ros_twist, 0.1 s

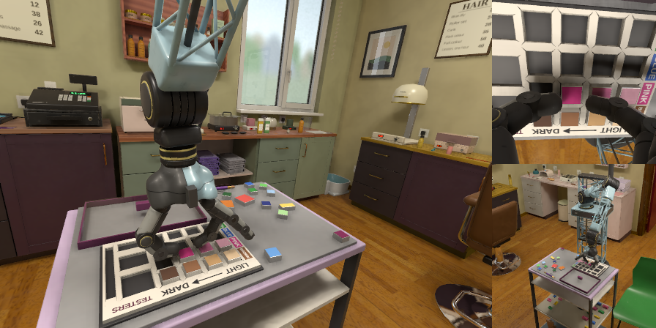R 656 321 37, -2 -8 -100, -14 -99 8, 27, tips 0 -26 157, 30 121 160, 0 24 160, -30 120 160. Base. Camera 301 490 329, 73 -62 -28, -62 -78 8

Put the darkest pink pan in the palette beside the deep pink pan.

twist: {linear: {x: -0.061, y: -0.159, z: 0.047}, angular: {x: 0.00, y: 0.00, z: -0.04}}
gripper: {position: 0.028}
thumb: {thumb_x: 0.000, thumb_y: 0.000, thumb_z: 0.000}
index: {index_x: 0.000, index_y: 0.010, index_z: -0.009}
middle: {middle_x: 0.000, middle_y: 0.000, middle_z: 0.000}
ring: {ring_x: 0.000, ring_y: 0.011, ring_z: -0.010}
cmd_vel: {linear: {x: 0.000, y: 0.000}, angular: {z: 0.00}}
